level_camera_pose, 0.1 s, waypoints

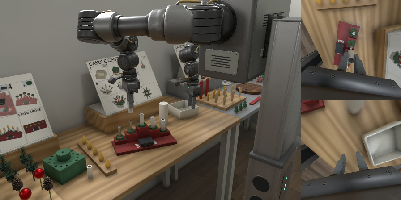R 218 540 1315, 0 100 0, -34 0 94, 32. L -101 449 1109, 0 100 0, -33 0 94, 19. Base. Camera 1432, -1 36 93, 100 2 0
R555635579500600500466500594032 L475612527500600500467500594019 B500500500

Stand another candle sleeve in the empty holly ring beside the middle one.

R555635579501600500467500594032 L475613527500600500467500594000
